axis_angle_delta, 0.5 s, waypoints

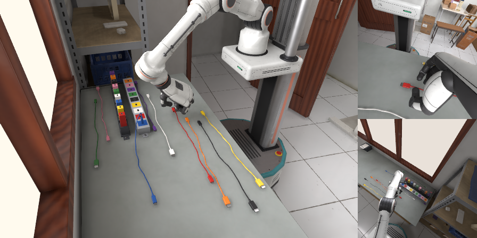R 576 237 43, 7 -37 -93, -97 18 -15, 12, tips 24 43 155, 25 90 157, 9 62 106, -14 57 93, -31 56 85. Base. Camera 839 1086 651, -25 -76 -61, -95 32 0

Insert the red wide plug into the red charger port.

position: 0.1 0.1 -1.2; rotation: 0.50 -0.85 0.17 1.0; gripper: 1.2; thumb: 0.0 0.0 0.0; index: 0.0 0.0 0.0; middle: 0.0 0.0 -0.1; ring: 0.0 0.0 0.0; little: 0.1 0.0 -0.1
base: 0.0 0.0 0.0
